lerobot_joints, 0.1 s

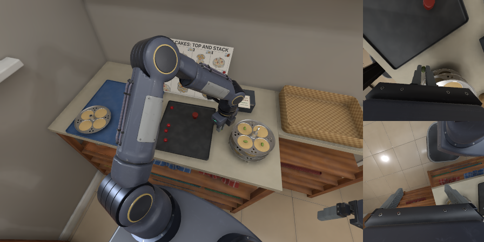R joints 8 -20 -3 126 -22 71 -4, 243 -315 266, 0 0 -100, 0 100 0, 110. L joints -9 48 13 92 -37 53 -72, 493 67 101, 0 0 -100, 90 -43 0, 10. Torso joints 515. Base. Head 27 54. Camera 37 33 739, 52 27 -81, 45 -89 0
{"right_j1.pos": 7.8, "right_j2.pos": -19.6, "right_j3.pos": -2.6, "right_j4.pos": 126.1, "right_j5.pos": -21.8, "right_j6.pos": 71.2, "right_j7.pos": -3.5, "right_grip.pos": 100, "left_j1.pos": -9.3, "left_j2.pos": 48.4, "left_j3.pos": 12.6, "left_j4.pos": 91.6, "left_j5.pos": -36.6, "left_j6.pos": 53.4, "left_j7.pos": -71.6, "left_grip.pos": 9, "t1.pos": 515.1, "forward.pos": 0.0, "left.pos": 0.0, "turn_left.pos": 0.0, "pan.pos": 27.0, "tilt.pos": 54.0}

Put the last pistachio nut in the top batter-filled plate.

{"right_j1.pos": 7.8, "right_j2.pos": -19.7, "right_j3.pos": -2.6, "right_j4.pos": 126.1, "right_j5.pos": -21.8, "right_j6.pos": 71.2, "right_j7.pos": -3.6, "right_grip.pos": 100, "left_j1.pos": -17.1, "left_j2.pos": 53.7, "left_j3.pos": 10.2, "left_j4.pos": 78.7, "left_j5.pos": -31.1, "left_j6.pos": 60.6, "left_j7.pos": -55.5, "left_grip.pos": 7, "t1.pos": 515.0, "forward.pos": 0.0, "left.pos": 0.0, "turn_left.pos": 0.0, "pan.pos": 27.0, "tilt.pos": 54.0}
